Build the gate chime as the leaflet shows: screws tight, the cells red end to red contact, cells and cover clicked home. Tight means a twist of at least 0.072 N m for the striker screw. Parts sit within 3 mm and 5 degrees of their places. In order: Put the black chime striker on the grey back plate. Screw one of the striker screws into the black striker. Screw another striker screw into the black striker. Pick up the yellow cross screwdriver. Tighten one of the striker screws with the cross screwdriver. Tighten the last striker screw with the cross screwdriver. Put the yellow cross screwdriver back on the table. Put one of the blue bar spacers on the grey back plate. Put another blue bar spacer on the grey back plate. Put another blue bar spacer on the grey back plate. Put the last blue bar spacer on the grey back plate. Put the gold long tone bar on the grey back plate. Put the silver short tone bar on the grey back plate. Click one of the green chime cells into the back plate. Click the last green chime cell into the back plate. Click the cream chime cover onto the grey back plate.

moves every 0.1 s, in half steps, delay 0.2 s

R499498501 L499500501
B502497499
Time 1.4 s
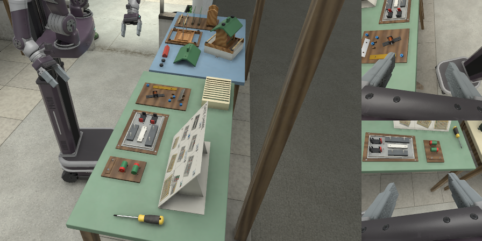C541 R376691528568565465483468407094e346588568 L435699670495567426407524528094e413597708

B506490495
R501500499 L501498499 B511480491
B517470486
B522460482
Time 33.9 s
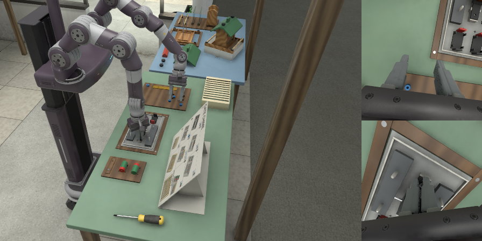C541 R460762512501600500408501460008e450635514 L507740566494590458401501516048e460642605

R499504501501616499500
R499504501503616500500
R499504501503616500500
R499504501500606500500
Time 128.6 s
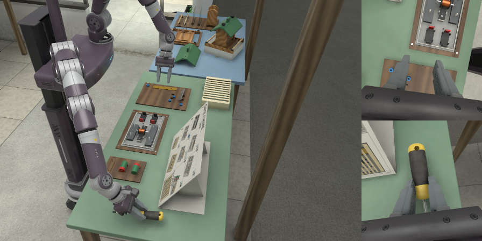C541 R476758403562578493488500401026e418669457 L489718575494591458401501516044e454610609

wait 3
R499508504501500501500
R499522504502500504500
R499528501
R499524501e495546512
R497516503
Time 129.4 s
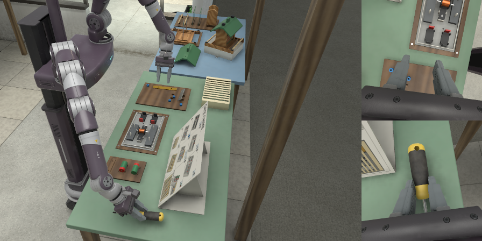C541 R476760404560579494488501401026e418672457 L489718575494591458401501516044e454610609

R497510503
hold
R497502503
hold
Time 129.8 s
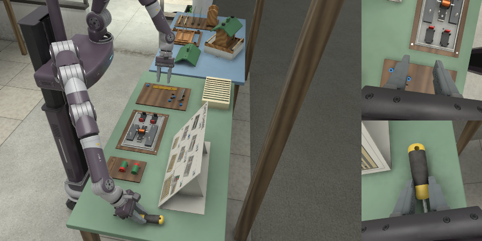C541 R476765404560579493488501401026e417679459 L489718575494591458401501516044e454609609

hold
R499502501500500500518
hold
hold
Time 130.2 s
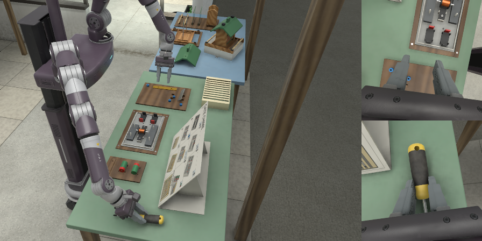C541 R476765403560579493488500401026e417679459 L489718576494591458401501516044e454610609

hold
hold
hold
hold
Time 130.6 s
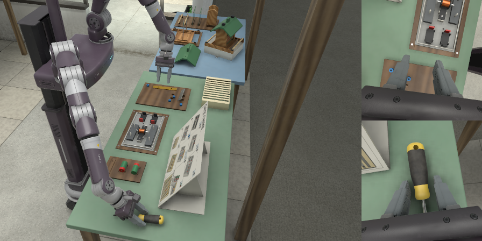C541 R476765403560580493488501401044e417680459 L489718575494591458401501516044e454609609

hold
R497492503 L499500504500500500487
R496486504 L501504511
R490476505 L501510525499498499500
R485460505 L503518541497496500500
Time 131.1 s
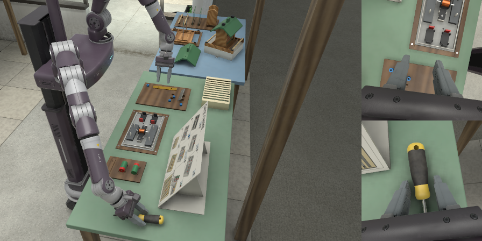C541 R476765403560579493488500401044e417679459 L489718575494591458401501516040e454610609

R478438510499496501500 L510530560494488500500
R474420520499490504500 L514544577490480499500
R478416551500474508500 L517556588487474499500
R486424584499458513500 L519564590487472499500
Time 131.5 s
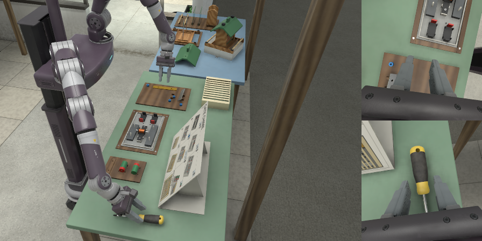C541 R473757404560580493489500401044e417667458 L491723583495590456401501512031e456613614

R500448613497448516500 L519574571487472499500
R509470627497444519500 L519582544490474499500
R515488627497444519500 L518578513493480499500
R516496620498448517500 L512564489496488499500
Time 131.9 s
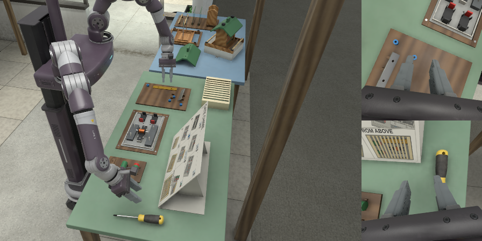C541 R471742419554584506515498401044e418645461 L495736601504585447400501493031e461626628

R514500604501456514500 L505546480
R510500587502468510500 L502530483501498499500
R506498565500480506500 L499516489501498499500
R505498545 L498508496
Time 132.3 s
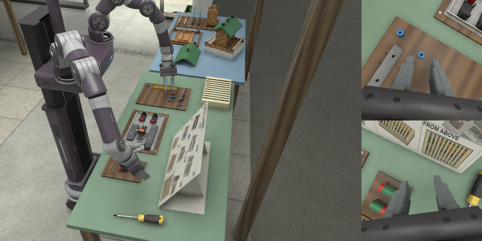C541 R474741444539590521549499413044e426636469 L498751600509582444401500483031e465639630

R504498528 L499502499
R502498515
hold
hold
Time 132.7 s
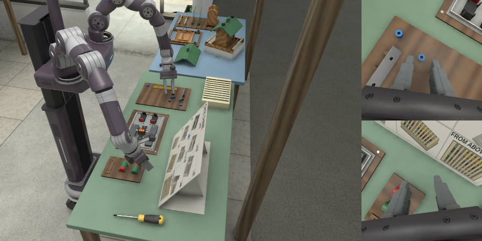C541 R476741453534591524556500417044e429634473 L498753599510583445402500483031e465642628

hold
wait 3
R497500500
hold
R499498501
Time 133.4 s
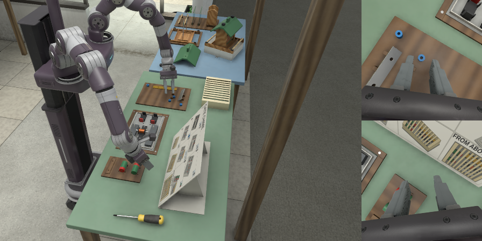C541 R476741454534591524556501417044e429634473 L498753599510583445402501483031e465642628

hold
L499500501
L499504499
L500508494
L499516489
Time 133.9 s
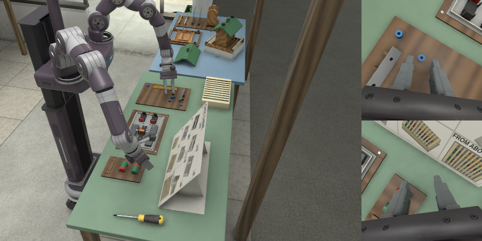C541 R476741454534591524556501417044e429634473 L498753598510583445402501483031e465642628

L501522484
L499524483
L501524484
L501520487
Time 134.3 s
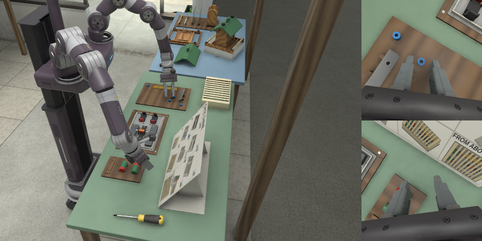C541 R476741454534591524556501417044e429634473 L498757595510583445402500483031e466645626

L501516490
L500508494
L497504497
L500500500
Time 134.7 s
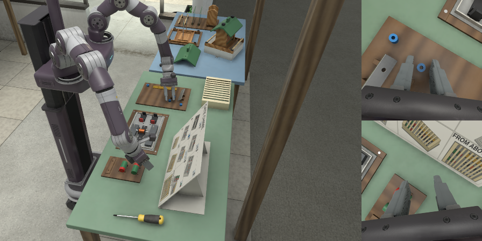C541 R476741454534591524556501417044e429634473 L499762593510583445402500483031e467650624

hold
L499498501
hold
L499498501500500500478
hold
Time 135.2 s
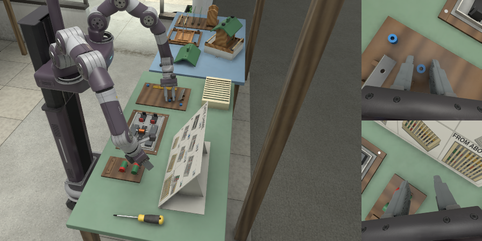C541 R476741454534591524556501417044e429634473 L499762592510583445402501483031e467650624

hold
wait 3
L499496501
L499490501
L499476501
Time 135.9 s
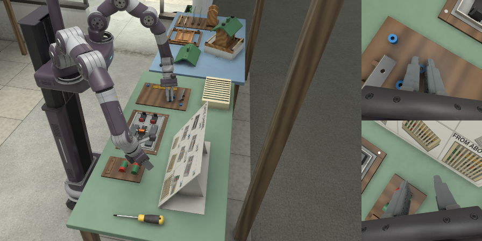C541 R476741454534591524556501417044e429634473 L499762592510583445402500483014e467650624

L496462499
L492446485500502500500
L487434467500506500500
L477438439500510500500
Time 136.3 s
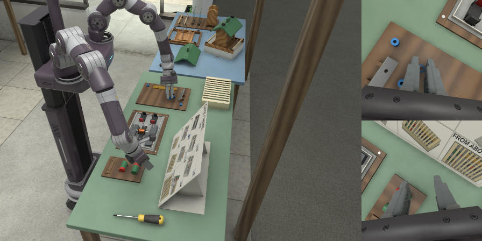C541 R476741454534591524556501417044e429634473 L499756592510583445402501482014e466646624

L469454412499514501500
L464470397497518500500
L464480394497520500500
L462486393499520501500
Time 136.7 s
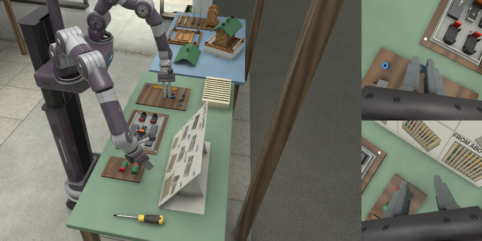C541 R476741454534591524556501417044e429634473 L494745577506583445400501490014e463635615

L462490393499520501500
L461496394497520500500
L464500397499518499500
L467504403499516499500
